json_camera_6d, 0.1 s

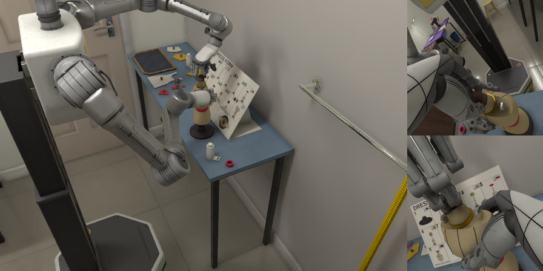R -14 -191 1613, -9 -17 98, 99 -9 8, 73, tips 11 5 134, 25 94 135, 7 95 135, -11 93 131. L -9 -261 1565, 1 77 64, 72 -45 53, 18, tips 16 -34 134, 25 -70 136, 6 -67 135, -11 -46 60. Base. Camera 1916, -1 -77 -64
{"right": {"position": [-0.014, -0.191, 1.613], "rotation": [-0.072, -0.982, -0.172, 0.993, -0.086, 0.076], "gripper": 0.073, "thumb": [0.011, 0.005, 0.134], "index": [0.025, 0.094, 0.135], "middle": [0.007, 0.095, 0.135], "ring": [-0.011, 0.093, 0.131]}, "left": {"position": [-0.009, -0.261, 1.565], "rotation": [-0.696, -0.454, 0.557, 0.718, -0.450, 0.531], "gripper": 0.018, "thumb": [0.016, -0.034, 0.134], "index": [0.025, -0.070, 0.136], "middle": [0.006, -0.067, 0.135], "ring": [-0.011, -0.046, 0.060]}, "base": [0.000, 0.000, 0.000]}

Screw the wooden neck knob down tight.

{"right": {"position": [-0.014, -0.190, 1.613], "rotation": [-0.110, -0.978, -0.176, 0.981, -0.135, 0.136], "gripper": 0.058, "thumb": [0.012, 0.036, 0.131], "index": [0.024, 0.076, 0.134], "middle": [0.007, 0.084, 0.134], "ring": [-0.011, 0.089, 0.131]}, "left": {"position": [-0.008, -0.261, 1.565], "rotation": [-0.694, -0.455, 0.558, 0.720, -0.450, 0.528], "gripper": 0.003, "thumb": [0.015, -0.067, 0.120], "index": [0.023, -0.047, 0.128], "middle": [0.006, -0.054, 0.129], "ring": [-0.011, -0.046, 0.060]}, "base": [0.000, 0.000, 0.000]}
